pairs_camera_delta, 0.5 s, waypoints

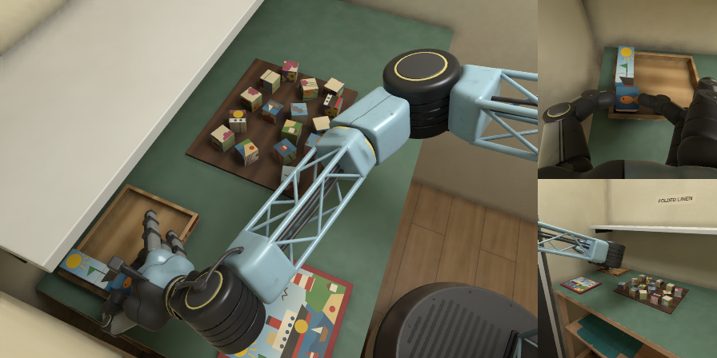R -252 179 665, -71 6 71, 41 -78 48, 32, tips 0 -29 158, 30 116 164, 0 26 160, -30 111 168. Camera 738, 1 -54 -84

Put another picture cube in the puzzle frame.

position x=-3 y=+10 z=+12 rotation rx=-1.8 ry=+4.2 rz=-0.3 grip=-15 thumb thumb_x=+0 thumb_y=+1 thumb_z=+0 index index_x=+0 index_y=+1 index_z=-1 middle middle_x=+0 middle_y=-2 middle_z=-1 ring ring_x=+0 ring_y=+0 ring_z=+0
